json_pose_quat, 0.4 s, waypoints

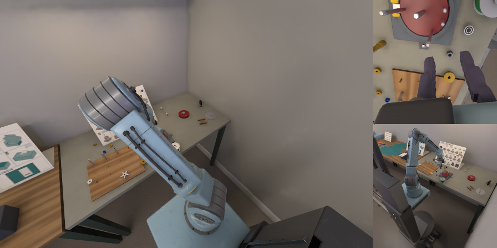R 522 -15 939, 6 -16 -99, -95 -32 -1, 32. Base. Camera 4 135 1512, 57 -44 -70, -61 -79 0
{"arm": {"position": [0.522, -0.015, 0.939], "rotation": [0.047, 0.810, -0.580, 0.072], "gripper": 0.032}, "base": [0.000, 0.000, 0.000]}

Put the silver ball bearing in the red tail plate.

{"arm": {"position": [0.469, -0.030, 0.876], "rotation": [0.049, 0.826, -0.558, 0.070]}}
